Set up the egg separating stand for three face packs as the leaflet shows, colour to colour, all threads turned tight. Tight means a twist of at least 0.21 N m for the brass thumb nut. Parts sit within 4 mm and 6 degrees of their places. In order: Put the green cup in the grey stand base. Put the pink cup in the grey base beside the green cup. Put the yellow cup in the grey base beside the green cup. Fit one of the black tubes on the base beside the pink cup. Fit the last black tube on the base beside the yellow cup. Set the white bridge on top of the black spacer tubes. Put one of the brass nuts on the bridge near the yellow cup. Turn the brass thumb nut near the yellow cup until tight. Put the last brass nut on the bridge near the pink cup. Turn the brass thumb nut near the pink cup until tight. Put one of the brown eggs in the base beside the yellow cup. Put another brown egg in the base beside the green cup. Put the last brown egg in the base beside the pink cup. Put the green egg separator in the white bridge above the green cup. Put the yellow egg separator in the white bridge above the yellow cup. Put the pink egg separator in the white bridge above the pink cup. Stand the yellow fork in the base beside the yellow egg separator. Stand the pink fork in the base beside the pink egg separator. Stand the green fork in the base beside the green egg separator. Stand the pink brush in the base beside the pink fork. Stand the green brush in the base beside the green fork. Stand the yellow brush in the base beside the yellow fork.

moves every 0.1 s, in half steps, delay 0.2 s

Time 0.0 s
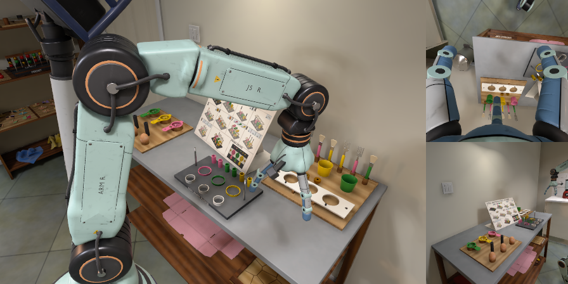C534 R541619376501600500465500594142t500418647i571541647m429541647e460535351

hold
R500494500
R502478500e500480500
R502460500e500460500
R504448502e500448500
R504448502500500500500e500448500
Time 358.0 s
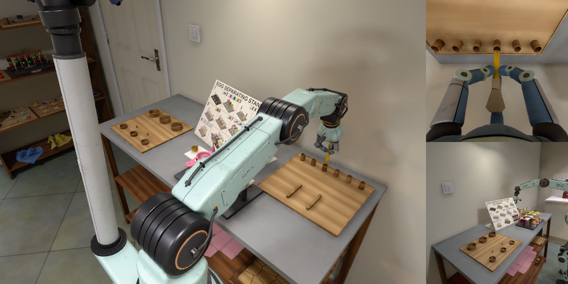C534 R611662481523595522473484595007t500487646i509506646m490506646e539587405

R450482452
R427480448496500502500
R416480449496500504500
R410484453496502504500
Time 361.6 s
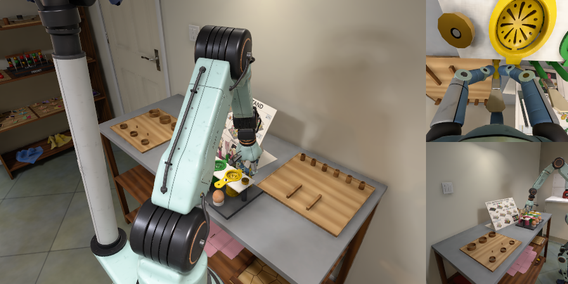C534 R530670458513598513473491596007t500487646i509505646m490505646e503541397

Rt500501500i499500500m501500500
Rt500498500i502501500m498501500
Rt500496500i504502500m496502500
Rt500495500i504502500m496502500
Rm497502500
Rt500499500i504502500m497502500
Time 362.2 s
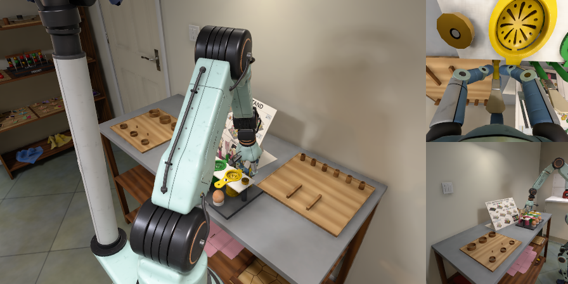C534 R530670458513598513473491596013t500484646i512507646m487507646e503542398

Rt500499500i503502500
hold
hold
hold
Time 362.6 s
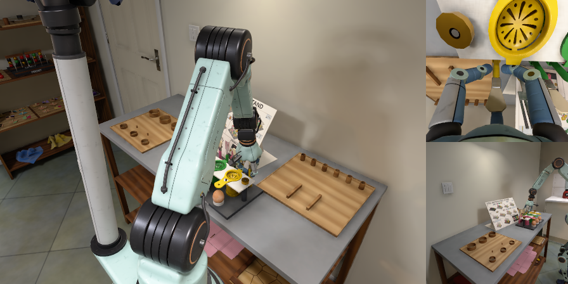C534 R530670458513598513473491596020t500481646i516509646m484509646e503542398

hold
R500488500t500495500i505503500m495503500
R500474500
R500456500
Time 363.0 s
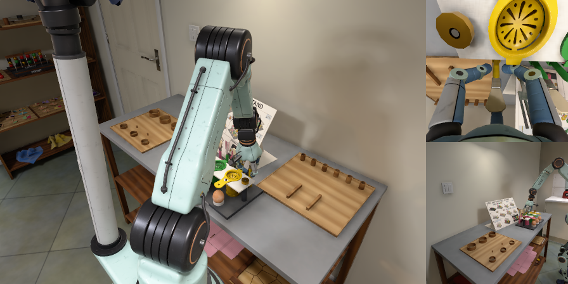C534 R530670458513598513473491596022t500481646i516509646m484509646e503542398

R500444500
R500440500
R500440498
R495444490
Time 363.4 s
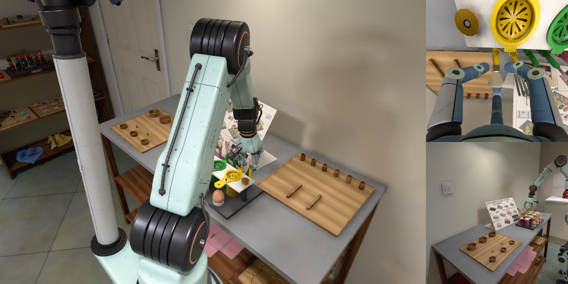C534 R530660458513598513473491596032t500476646i521512646m479512646e501537393

R490450479t500493500i506503500m494504500
R480452455t500481500i516509500m484510500
R470452434t500471500i526515500m474515500
R463456419t500469500i528516500m472516500
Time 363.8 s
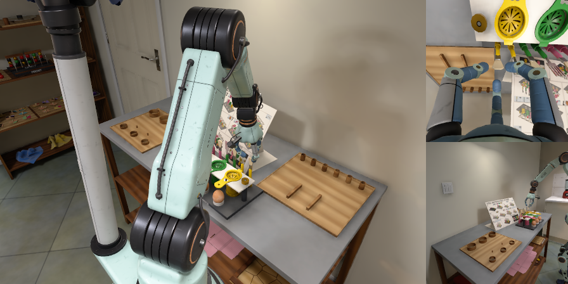C534 R528648454513598514473490596039t500472646i524514646m476513646e498531385

R461462413498500500500
R461474415t500489500
R464486423
R473492442
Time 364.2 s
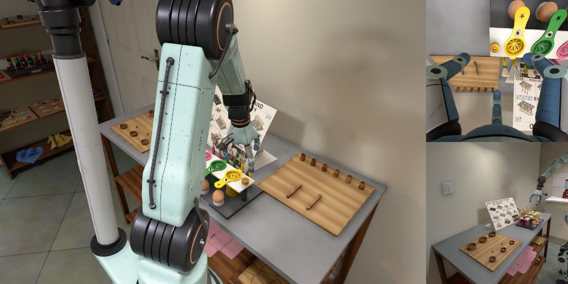C534 R521639437514598514473490596104t500439646i552530647m448530647e492522369

R485496465
R493500485
hold
hold
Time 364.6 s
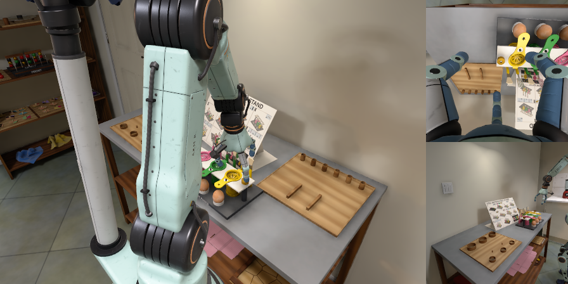C534 R516637426514598513473491596109t500437647i554531647m446531646e487518357

hold
hold
hold
hold
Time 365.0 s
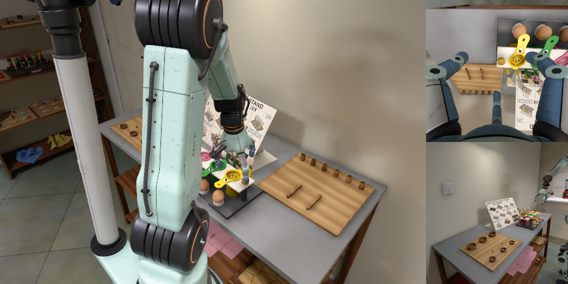C534 R516638426513598513473491596109t500437647i554531647m446531646e487518357

hold
hold
hold
hold
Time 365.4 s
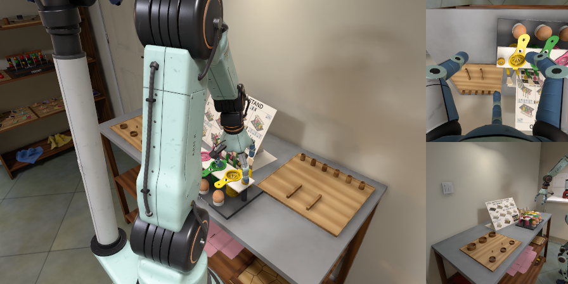C534 R516638426513598513473491596109t500437647i554531647m446531646e487518357

hold
hold
hold
hold
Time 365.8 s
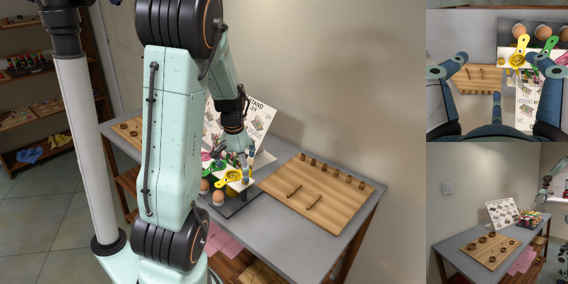C534 R516638426513598513473491596109t500437647i554531647m446531646e487518357

done
